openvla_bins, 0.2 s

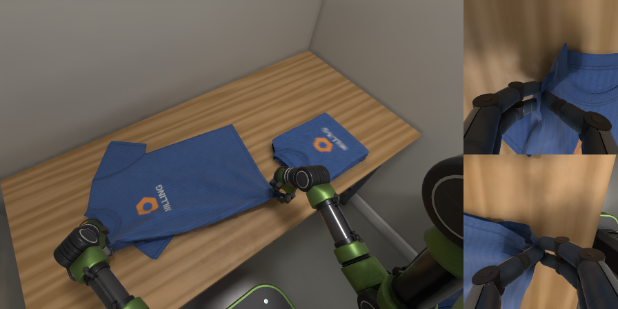R 176 150 964, -3 57 82, 67 62 -40, 0, tips 0 -6 142, 12 5 144, -12 5 144. L -406 299 858, -2 57 82, -38 -77 52, 0, tips 0 7 142, 12 -9 145, -12 -8 144. Base. Camera 1769, 3 -57 -82

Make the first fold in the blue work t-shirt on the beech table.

128 128 128 128 128 128 0 128 128 128 128 128 128 128 128 128 127 126 130 128 128 128 0 128 128 128 128 128 128 128 128 128 124 128 128
